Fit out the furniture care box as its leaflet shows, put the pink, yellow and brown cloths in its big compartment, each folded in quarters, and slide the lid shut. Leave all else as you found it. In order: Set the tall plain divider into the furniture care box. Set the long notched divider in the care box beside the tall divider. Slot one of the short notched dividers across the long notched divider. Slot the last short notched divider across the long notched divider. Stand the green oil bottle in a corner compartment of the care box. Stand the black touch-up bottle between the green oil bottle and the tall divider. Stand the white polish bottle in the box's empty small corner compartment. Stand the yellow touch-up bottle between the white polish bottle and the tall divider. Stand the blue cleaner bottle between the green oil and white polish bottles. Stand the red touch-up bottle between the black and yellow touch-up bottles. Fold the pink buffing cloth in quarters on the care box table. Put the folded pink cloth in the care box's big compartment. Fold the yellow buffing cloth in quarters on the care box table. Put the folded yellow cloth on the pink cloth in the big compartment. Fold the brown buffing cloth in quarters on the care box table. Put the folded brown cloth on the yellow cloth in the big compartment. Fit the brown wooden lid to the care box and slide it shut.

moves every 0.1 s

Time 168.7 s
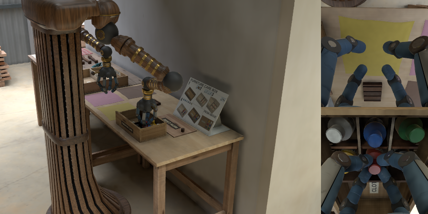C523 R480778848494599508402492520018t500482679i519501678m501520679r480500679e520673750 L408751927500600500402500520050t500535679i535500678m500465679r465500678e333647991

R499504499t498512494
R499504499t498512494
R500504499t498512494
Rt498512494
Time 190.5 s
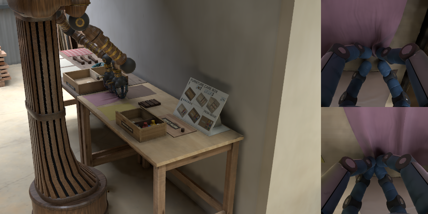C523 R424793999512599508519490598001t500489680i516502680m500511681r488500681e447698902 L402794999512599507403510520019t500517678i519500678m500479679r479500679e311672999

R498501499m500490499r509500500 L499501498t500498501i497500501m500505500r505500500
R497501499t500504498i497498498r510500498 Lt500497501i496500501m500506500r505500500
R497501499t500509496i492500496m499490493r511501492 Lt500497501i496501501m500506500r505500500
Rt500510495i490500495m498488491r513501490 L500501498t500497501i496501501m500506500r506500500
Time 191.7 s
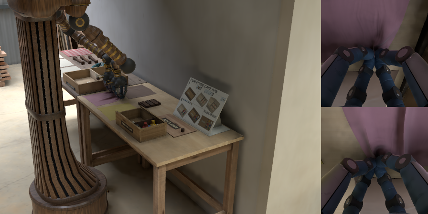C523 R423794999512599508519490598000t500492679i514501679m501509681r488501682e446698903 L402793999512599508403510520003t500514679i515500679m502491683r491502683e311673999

Lt500493497i491500495m498513492r512499490
R500501499 L499501498
Lr512498493
hold
Li492501496
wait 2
Rt500507496i490499495m499486493r515499492 Lt500494497i490501495m498514492r514499492
Rt500510494i486499493m499483490r519499489 L499500499t500491495i487501493m498518490r518499489
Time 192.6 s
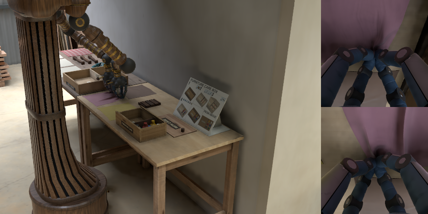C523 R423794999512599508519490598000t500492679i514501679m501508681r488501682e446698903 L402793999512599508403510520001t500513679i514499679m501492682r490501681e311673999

R500498498i486499492m499482489 L498498499i486501493
R499496497 L498496499i486501492m498519489r518499489
R499494497r520499488 L498494499
R499494497 L498493499
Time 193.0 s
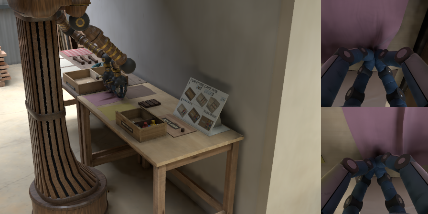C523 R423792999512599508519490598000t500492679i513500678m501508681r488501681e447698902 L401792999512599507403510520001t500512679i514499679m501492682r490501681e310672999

R499494497 L498493499
R499493497 L498493498
R497491496 L496491497
R496489495m499483489 L494489497
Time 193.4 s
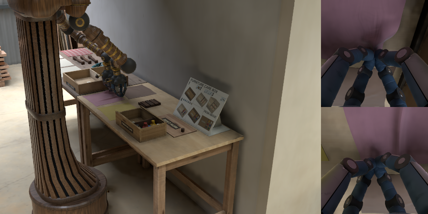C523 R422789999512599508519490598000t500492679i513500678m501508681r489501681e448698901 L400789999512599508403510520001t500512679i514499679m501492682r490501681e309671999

R494488494 L493488496
R495489494 L493489496
R497493496t500507496i490500495m499487492r516499491 L496493497
Rt500503498i497500498m499493495r509500495
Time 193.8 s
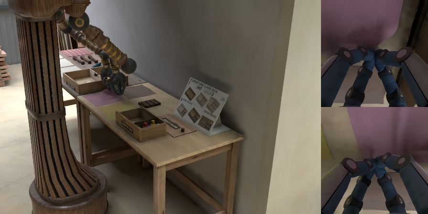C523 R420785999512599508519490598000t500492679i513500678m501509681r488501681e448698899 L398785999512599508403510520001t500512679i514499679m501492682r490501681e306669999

Rm500493495
Rt500503498
Rt500502498m500493496r509500495
R500500499t500493500i504500500m500503499r498500498
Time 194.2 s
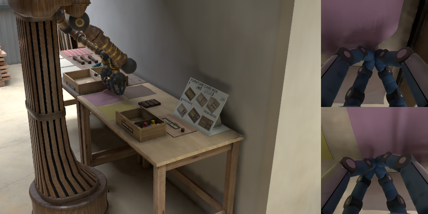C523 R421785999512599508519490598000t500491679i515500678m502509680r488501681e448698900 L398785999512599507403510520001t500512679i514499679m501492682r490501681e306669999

R501500499t500476501i520500501m500522501r482500499
R502501500t500466501i527500501m500530501r471500500
R503501500t500472500i525500500m499529499r473500499
R503501499i515500500m499520499r480500499
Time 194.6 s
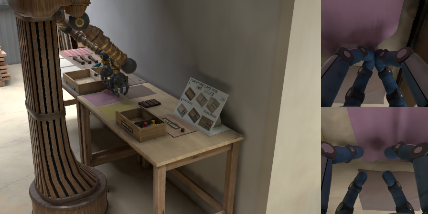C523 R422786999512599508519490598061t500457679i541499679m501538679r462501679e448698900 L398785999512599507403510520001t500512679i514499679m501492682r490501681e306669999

R503501499r490500499
R503501499
R503501500m500501500r499499500
R503501500t500501500m499500500
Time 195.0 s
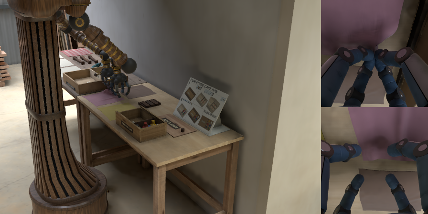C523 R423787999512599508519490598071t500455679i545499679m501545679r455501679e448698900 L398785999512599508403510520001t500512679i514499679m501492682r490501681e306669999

R502500500
R502500499
R503501499
R503501500
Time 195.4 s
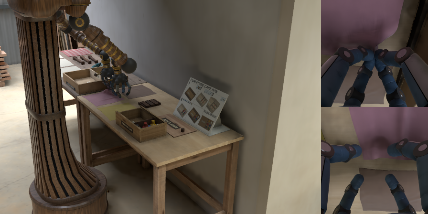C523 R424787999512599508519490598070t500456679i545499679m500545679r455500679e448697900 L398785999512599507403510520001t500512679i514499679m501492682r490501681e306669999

R503501500e502496504
R503501500
R503500500
hold
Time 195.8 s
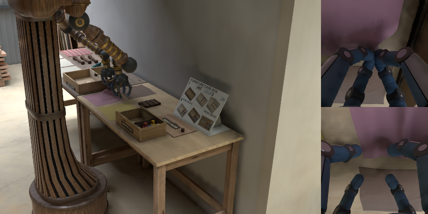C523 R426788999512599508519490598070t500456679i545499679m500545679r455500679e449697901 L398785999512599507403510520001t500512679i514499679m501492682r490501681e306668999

hold
hold
R502502504
R504505509
R505506511500501500500
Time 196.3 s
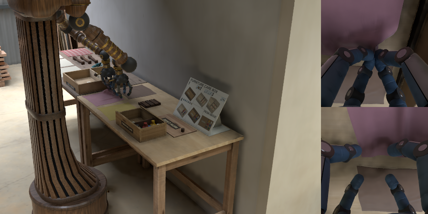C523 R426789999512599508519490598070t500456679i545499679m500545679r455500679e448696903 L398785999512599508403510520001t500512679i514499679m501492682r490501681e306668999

R504505511
R502504506500500500500
R501503501
R500503498
